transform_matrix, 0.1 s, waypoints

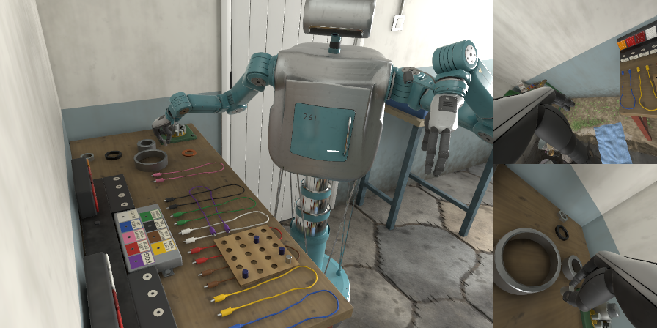R 82 -634 923, -26 -1 -97, -8 -100 3, 3, tips 16 34 124, 16 60 125, 7 45 63. L 489 265 1215, 0 0 -100, -100 0 0, 96, tips 15 12 123, 21 -106 124, 4 -106 125. Base. Camera 1286 83 1578, -84 -25 -49, -30 95 3
right matrix: 0.963 -0.079 -0.258 0.082 -0.083 -0.997 -0.006 -0.634 -0.257 0.027 -0.966 0.923; gripper: 0.003; thumb: 0.016 0.034 0.124; index: 0.016 0.060 0.125; middle: 0.007 0.045 0.063
left matrix: 0.000 -1.000 0.000 0.489 -1.000 0.000 -0.001 0.265 0.001 0.000 -1.000 1.215; gripper: 0.096; thumb: 0.015 0.012 0.123; index: 0.021 -0.106 0.124; middle: 0.004 -0.106 0.125
base: 0.000 0.000 0.000

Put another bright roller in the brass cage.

right matrix: 0.872 -0.421 -0.250 -0.054 -0.413 -0.907 0.084 -0.682 -0.262 0.029 -0.965 0.919; gripper: 0.000; thumb: 0.017 0.045 0.121; index: 0.018 0.049 0.122; middle: 0.007 0.044 0.064
left matrix: 0.000 -1.000 0.000 0.488 -1.000 0.000 0.000 0.265 0.000 0.000 -1.000 1.216
